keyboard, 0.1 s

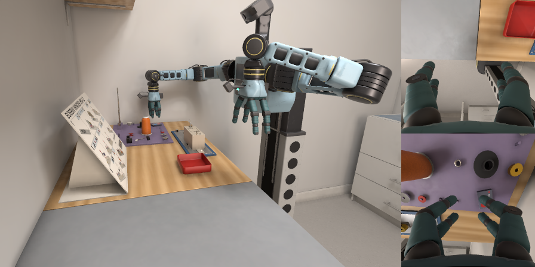R -262 317 1416, 2 100 -1, -37 2 93, 38, tips 18 -27 131, 19 27 131, -19 27 131, -19 -27 131. L 153 187 726, 0 100 0, -31 0 95, 112, tips 19 66 131, 19 -66 131, -19 -66 131, -19 66 131. Base. Camera 406, 1 29 96, 100 -2 0

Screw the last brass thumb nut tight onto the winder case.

R> a15 f3 w14 e6
